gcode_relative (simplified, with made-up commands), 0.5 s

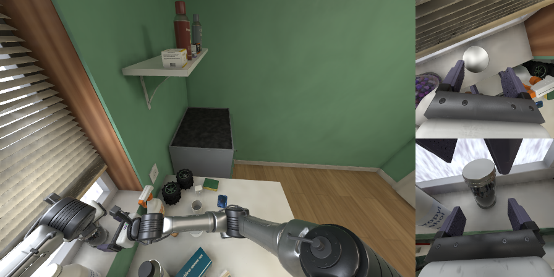R 609 -56 226, 80 47 -36, 51 -86 0, 84. L 651 -34 309, 50 -4 -87, -7 -100 0, 74. Base. Camera 206 -74 809, 42 -68 -60, -85 -53 0

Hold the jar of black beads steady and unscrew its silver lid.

T1 G91 G1 X23.2 Y14.2 Z-13.8
T2 G91 G1 X20.2 Y12.5 Z-9.8 A0.0 B0.0 C1.9 S74.0
